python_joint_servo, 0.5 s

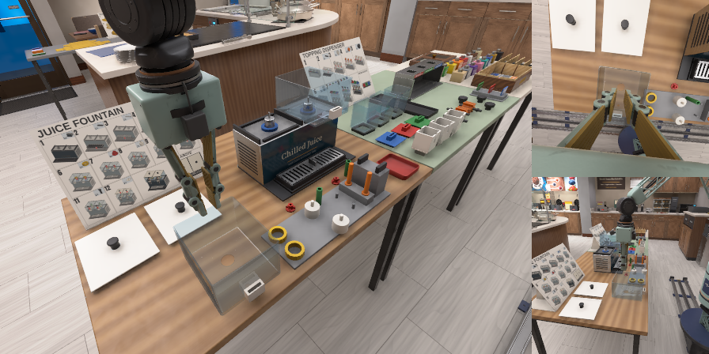R joints 1 35 95 -1 51 25, 828 -27 198, 0 -2 -100, -44 -90 2, 20. Torso joints 23. Base. Camera 518 269 558, 39 -69 -61, -89 -45 -6
arm.servo_j([0.025, 0.606, 1.654, -0.025, 0.882, 0.444])
arm.gripper.move(0.020)
torso.move(0.023)
base.move(0.000, 0.000, 0.000)

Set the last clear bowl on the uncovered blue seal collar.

arm.servo_j([-0.061, 0.637, 1.674, -0.004, 0.829, 0.516])
